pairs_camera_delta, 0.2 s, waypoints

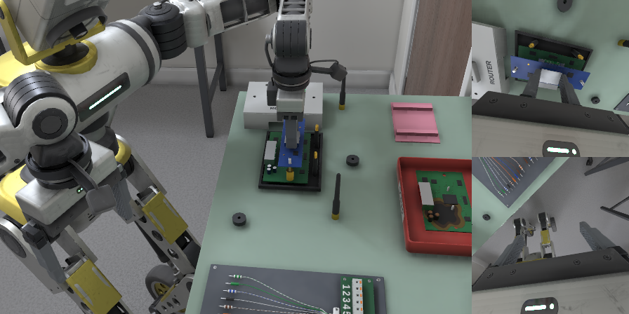R -186 106 678, 7 75 66, -56 58 -59, 110. L 110 -43 1032, 8 76 65, -15 65 -74, 37. Base. Camera 725, -7 -75 -66

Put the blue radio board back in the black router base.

R: position x=+0 y=+0 z=+0 | L: position x=+0 y=+3 z=+3 rotation rx=+0.1 ry=+0.0 rz=+0.1 grip=-8 | base forward=+0 left=+0 turn_left=+0.0
